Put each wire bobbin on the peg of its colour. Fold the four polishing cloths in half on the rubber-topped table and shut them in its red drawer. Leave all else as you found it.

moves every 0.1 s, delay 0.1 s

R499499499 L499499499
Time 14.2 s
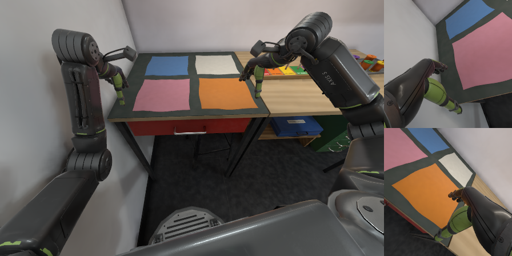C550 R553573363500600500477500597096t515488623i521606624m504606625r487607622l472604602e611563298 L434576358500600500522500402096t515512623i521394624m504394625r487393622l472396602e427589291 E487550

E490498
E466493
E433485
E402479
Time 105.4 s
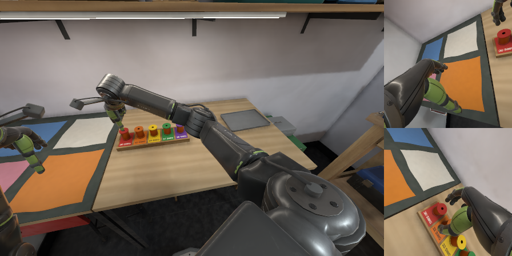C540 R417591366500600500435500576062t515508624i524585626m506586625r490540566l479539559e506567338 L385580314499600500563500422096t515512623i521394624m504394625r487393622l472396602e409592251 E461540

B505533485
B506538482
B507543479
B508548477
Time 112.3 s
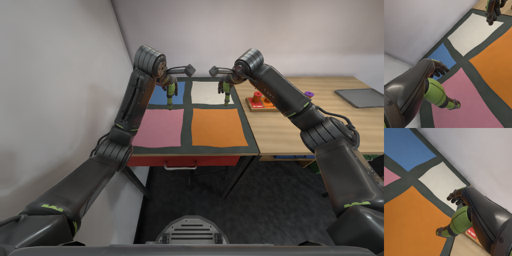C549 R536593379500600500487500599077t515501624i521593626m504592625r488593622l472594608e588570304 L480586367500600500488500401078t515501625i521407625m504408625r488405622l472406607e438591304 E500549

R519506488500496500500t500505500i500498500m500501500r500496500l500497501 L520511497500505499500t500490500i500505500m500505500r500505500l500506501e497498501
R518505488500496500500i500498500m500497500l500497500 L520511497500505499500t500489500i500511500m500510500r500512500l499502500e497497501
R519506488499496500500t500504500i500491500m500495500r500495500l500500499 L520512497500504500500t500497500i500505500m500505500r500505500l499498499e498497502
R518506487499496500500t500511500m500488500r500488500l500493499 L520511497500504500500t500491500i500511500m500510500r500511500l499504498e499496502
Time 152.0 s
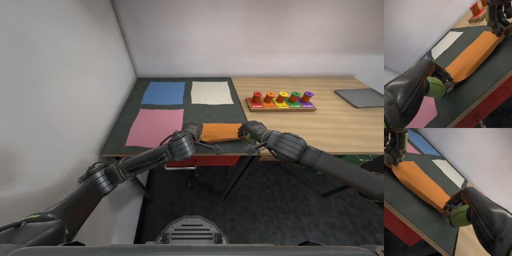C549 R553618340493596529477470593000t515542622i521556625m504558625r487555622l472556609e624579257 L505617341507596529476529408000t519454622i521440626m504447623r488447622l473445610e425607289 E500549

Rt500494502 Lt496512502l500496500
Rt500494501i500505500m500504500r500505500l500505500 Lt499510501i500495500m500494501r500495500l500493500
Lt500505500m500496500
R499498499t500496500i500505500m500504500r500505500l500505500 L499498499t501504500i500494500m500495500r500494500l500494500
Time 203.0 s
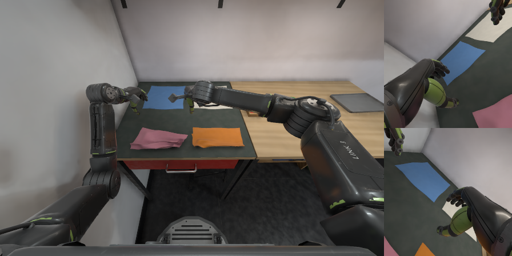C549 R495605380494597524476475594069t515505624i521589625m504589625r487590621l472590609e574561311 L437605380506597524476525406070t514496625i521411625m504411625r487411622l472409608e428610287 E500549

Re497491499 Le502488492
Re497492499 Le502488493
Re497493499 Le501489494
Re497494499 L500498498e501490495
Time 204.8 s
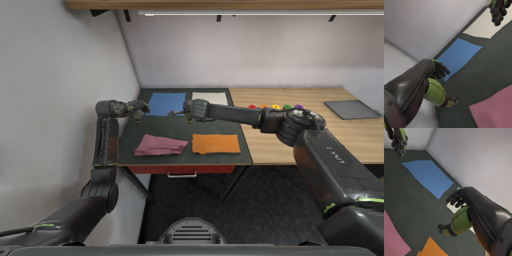C549 R493621374495598519476480595061t515509624i521585625m504585625r487585621l473584611e572568310 L437621376505598520476521405062t515491625i521415625m504414625r487414622l473413609e426615278 E500549

R493509482496500499500t500505500i500495500m500495500r500495500l500497498 L499509488496500501500t500496500m500501500r500505500l500504500
R492509481496500499500t500504500i500495500m500495500r500496500 L499508487496501501500i500504500m500504500
R492509481496500499500t500504500i500495500m500495500r500495500l500496500 L499508487495501501500t500497500m500501500r500505500l500504500
R492509481496501498500i500495500m500495500r500496500l500496500 L499509488495500501500t500493500i500505500m500503500r500503500l500503500
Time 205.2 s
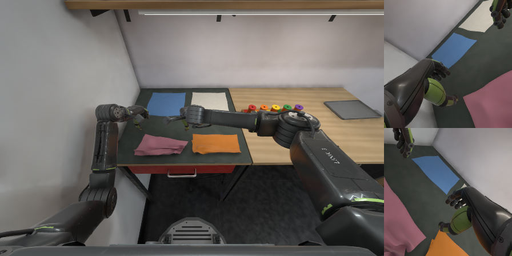C549 R489626366496599513475486596051t515515624i521580625m504582625r488580621l473581609e570570310 L436626371503599514476514404056t515488624i521418625m504417625r487419622l473417609e425617275 E500549

R492509481496500498500i500495500m500495500r500495500l500494500 L499509488496500501500t500496500i500505500m500505500r500505500l500505500
R492509481496500499500t500503500i500495500m500495500r500496500 L499509488496500501500t500496500i500505500r500503500
R493509482496500499500t500504500i500495500m500495500r500495500l500495500 L499508488496500501500t500496500i500505500m500505500r500505500l500505500
R493509483496500499500i500495500m500495500r500495500 L500509488496500501500i500504500m500505500
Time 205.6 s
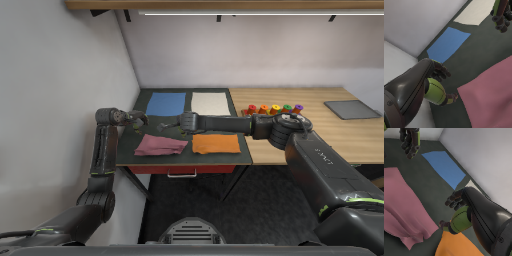C549 R486630359498600508476492597043t515518624i521575625m504577625r488575622l473576609e566572310 L435630367502600508475508403046t515483625i521423625m504421625r487423622l473421609e424618273 E500549

R494510485496500499500t500504500m500495500l500497500 L500509490497500501500t500496500m500505500
R497511489t500504500m500496500 L500510492498500501500i500502500m500501500
R499511493499500500500i500498500m500499500r500499500 L500511494m500503500r500501500l500501500
R500511495i500499500m500498500l500499500 L501511496t500496499i500502500m500502500
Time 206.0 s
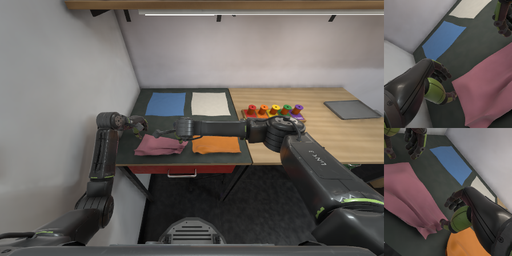C549 R483636352500600502476498597032t515523624i521569625m504570625r488570622l473572609e564575310 L435635362500600502475502403036t516479625i521428625m504427625r487427622l472425609e424620270 E500549

R501510496t500504500i500497500 L501510497t499500500i499500500m500501500
R501508498t499500500i501500500m499500500 L501507498t499500500i499500500m500501500
R500506499t500501500i500501500m500499500 L501505498i500499500
R501504499t500499500i500501500 L501504499
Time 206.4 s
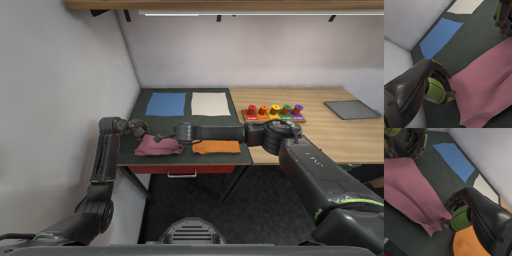C549 R483640351500600502476498597026t515526624i521567625m504568625r488569621l473571609e563577309 L434640361500600502475502403034t515477624i521429625m504428625r487428622l472426609e424621267 E500549

R501503499 L501503499
R501503499 L501503499
R501503499m500501500 L501503499
R501503499 L501502499
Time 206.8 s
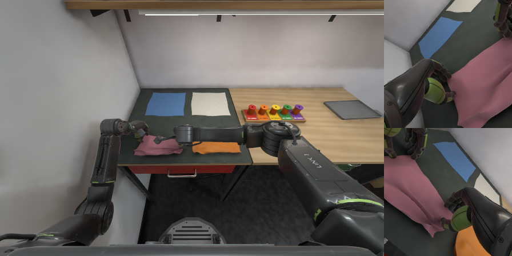C549 R482643351500600502476498597027t515525624i521568625m504568625r488569621l473571609e563578309 L434642361500600502475502403034t515478624i521428625m504429625r487428622l472426609e424621266 E500549

R501502499 L500501499
R501501499 L500501499
hold
Lt500501500
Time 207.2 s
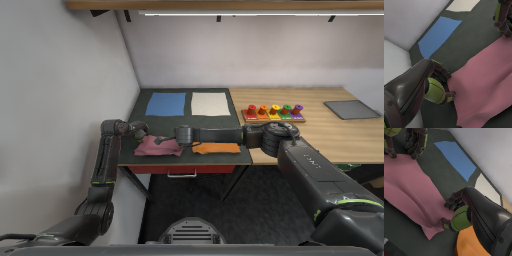C549 R482644351500600502476498597028t515526624i521568625m504569625r488569621l473571609e563579309 L434643361500600502475502403034t515477624i521428625m504429625r487428622l472426609e424622266 E500549

R501501500
hold
R501501499 L501501499
hold
R501502499499500500500 L500501499499500500500t501501500
R501502500498500499500
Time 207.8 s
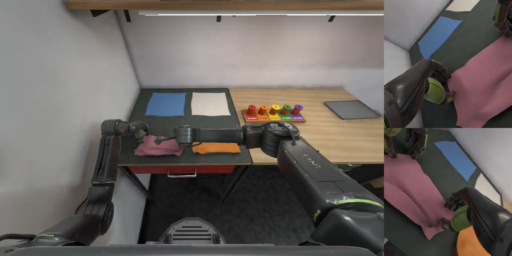C549 R482644351500600501476499597028t515526624i521568625m504569625r488569621l473571609e562579309 L434643361500600502475502403034t515478624i521428625m504429625r487428622l472426609e424622267 E500549

R501502500498500499500
L501501499
Rt501499501 Lt500501501
hold
Lr500503500l500503500
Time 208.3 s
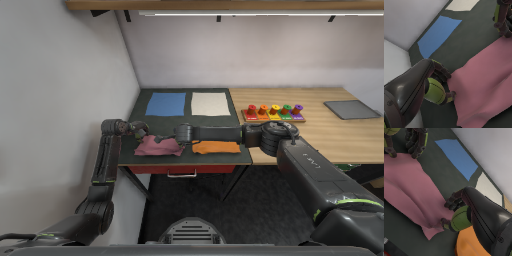C549 R482644351501600499475501597028t515525624i521568625m504569625r488569621l473571609e562578310 L434643361500600501475501403034t515478624i521428625m504429625r487428622l472426609e424621267 E500549

Lt501495499i500503499m500502499r500506500l500507500
Lt501489498i500506499m500504499r500506500
Lt501485497i500508499m500505499
Rt500501500r500497500l500497500 Lr500502500
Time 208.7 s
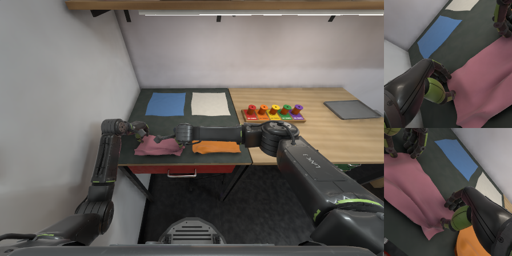C549 R482644351501600499475501597028t515525625i521568625m504569625r488569621l473571609e562578310 L434643361500600501475501403027t515474624i521432624m504432625r487434622l472432609e424621267 E500549

Rt501507499i500497500m500499500r500494500l500494500 Lt501490497i500505499m500503499r500503500l500502500
Rt501512497i500495499m500497499 Lm500503500r500504500l500503500
Rt502516496i500493498m500496499 Lt500499500i500502500l500504500
Rt501511497r500498500l500498500 Lt500504502i500499501m500501501
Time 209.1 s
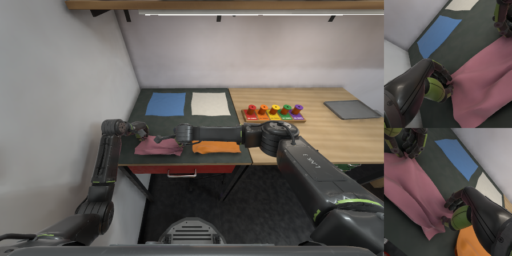C549 R482644351501600499475501597022t515530624i521566625m504568625r488564622l473566609e562578309 L434644361500600501475501403012t516463621i521437624m504435624r487437622l472434609e424621267 E500549

Rt500503499i500497499 Lt500505502r500501500
Rt499497501r500498500l500498500 Lt500505502r500502500l500502500
Rt499494502i500501501m500500501 Lm500501500
Rt500499500i500499500m500499500 Ll500501500
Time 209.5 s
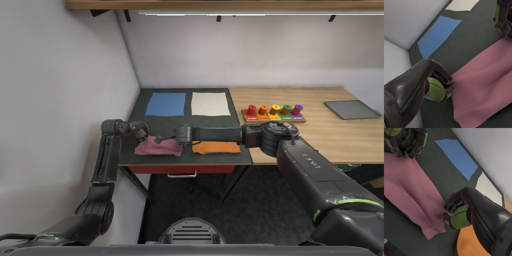C549 R482644351501600499476501597010t516538622i521562624m504565624r488562622l473564609e562579309 L435643361500600501475501403014t516466623i521437625m504436625r487439622l472438609e424621266 E500549

Rt500506499i500496500m500498500 Lt500504501m500500501r500498500l500498500
Rt501508498m500497499r500499500l500499500 Lt500502501r500500499l500499500
Ri499496499 Lt500496500i500502500m500501500
Rt500504499i499495499m500497500r500498500l500498500 Lt501491498i500505499m500503499r500501500l500501500
Rt500501500r500498500 Lt501490497r500501501l500502500
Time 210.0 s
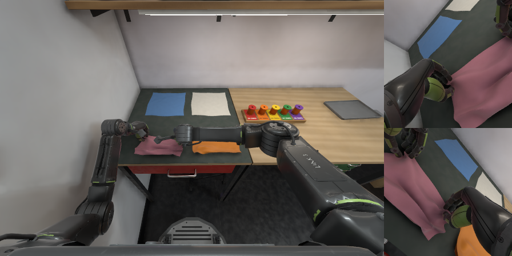C549 R482644351501600499476501597004t516543621i521561624m504563624r488561621l473562609e562579309 L435643361500600501475501403014t516466623i521437625m504437625r487440621l472437609e424621267 E500549

Rt500502499l500498500 Lt501491497i500505499m500504499r500502501l500503500
Rt500503499i500496499m500498500r500498500l500498500 Lr500502500
Ri500496499
Lt500495499i499504499r500501500
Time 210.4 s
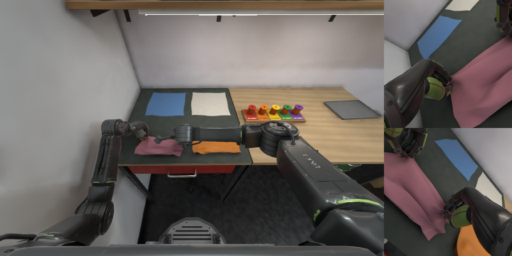C549 R482644351500600499476501597001t516544621i521559624m504561624r488559621l473560609e562579309 L435644361500600501475501403004t516458621i521440624m504440624r487441622l472440609e424621266 E500549

Rm500498499r500499500 Lm500502500r500501500
Rt500504499i500495499l500499500 Ll500501500
Lt500495498i500505499m500503499r500502500
Rm500498500 Ll500502500
Rr500499500 Lt501494498i500506499
Rm500497500l500499500
Rt500505498i500494498 Lm500503499
Rr500499500 Lr500501500l501501500
Li500506498
hold
R501500498 Lm501503500
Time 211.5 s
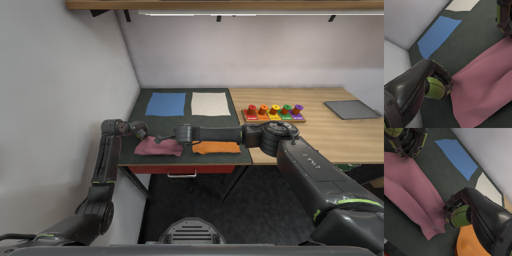C549 R482644351501600499476501597000t516544621i521558625m504559625r488555622l473558609e562579309 L435643361500600501475502403001t516457622i521441625m504442624r487445622l473443609e424621266 E500549

R501499498 L500499499t500494498
R501497499 L500497499
R501494500501500500500 L500494499t500493498i499506498r500501500
R501492500 L501492499501500500500l500501500
R500492500501500501500m500498499l500499500 L501491500i499506498m500503499
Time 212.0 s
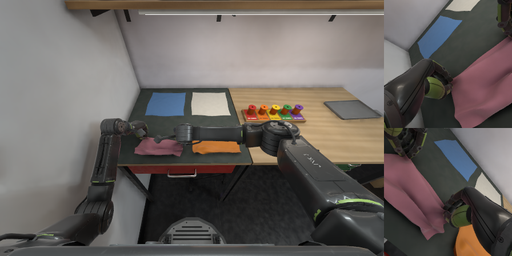C549 R483643351501600500476500597000t516544621i521558624m504558625r488555621l473558609e562578309 L434642361500600501475501403000t516456622i521441625m504442625r487445622l473443609e424621267 E500549

R501492500501500501500 L501491500501500500500i500507498
R501491501 L501490500r500501500
R501490502502500500500 L501490500501500500500
R500488503 L501489501t500493498l500501500
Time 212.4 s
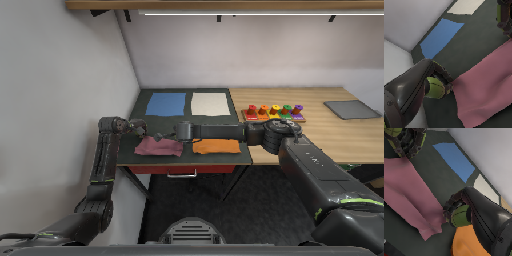C549 R483639352500600501476499597000t516544621i521558624m504558624r488555621l473557609e563577310 L434639361500600503475503403000t516456622i521441625m504442625r488446622l473444609e424621267 E500549

R501486506502500501500e501498501 L501487502502500499500
R500483509503500501500 L501485503503500499500m500504498
R501481511504500501500 L500484504503500500500t500493497i499508497
R501478513505500501500 L500482504503500500500r500501500
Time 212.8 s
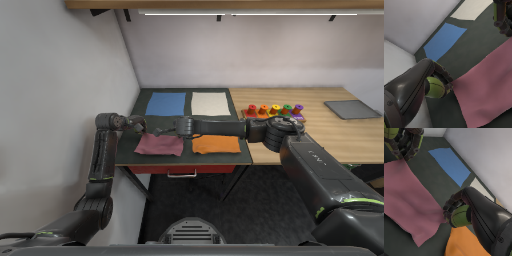C549 R482633355499600505476495597000t516544621i521558624m504558624r488555621l473557609e564575310 L434633363501600506475506403000t516456622i521441625m504442625r488447622l473445609e423620269 E500549

R501478514504500501500 L500482504503500499500
R501479514504500501500 L500483505503500499500
R500478513504500502500 L500483505503500499500
R501477512504500501500 L501482505503500499500i500508498
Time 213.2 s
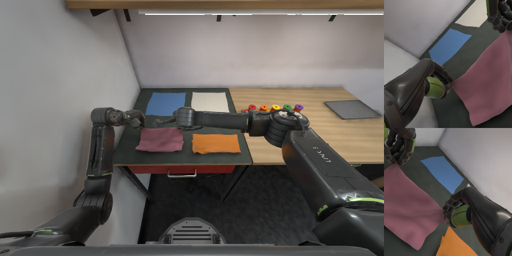C549 R482625361498599511476489596000t516544621i521558624m504558624r488555621l473557609e564570311 L434627365502600510475510404000t516456622i521441625m504442625r488448622l473445609e423618272 E500549

R501476511504500501500 L501482504503500500500
R501475509504500501500 L500481504503500500500e503495509
R501473507504500501500 L500478505503500499500
R501472507503500501500 L501475505503500499500
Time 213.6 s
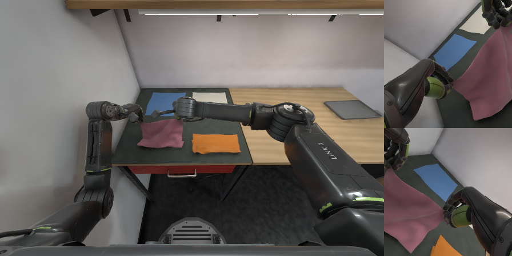C549 R482613367496598517476482595000t516544621i521558624m504558624r488555621l473557609e564565312 L434618368504599515475515404000t516457622i521442626m504443625r488448622l473445609e423616275 E500549

R501472507503500501500 L500473505504500499500
R500473506503500501500 L500473505503500499500m500504499
R500472506503500501500 L500472505503500500500
R500472507503500501500 L500472505503500500500
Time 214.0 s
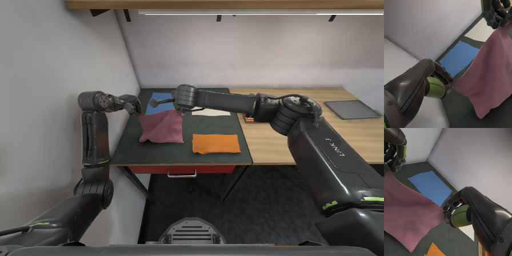C549 R482602371495597522476478594000t516544621i521558624m504558624r488555621l473557609e565559313 L434607371505598519476520405000t516457622i521442626m504443625r488448622l473445609e423613280 E500549

R501473507504500501500 L500472505503500499500t500492497l500501500
R501473506504500501500 L500473505504500499500
R501475506503500501500 L500473504504500499500
R500477505502500501500 L500472504503500499500
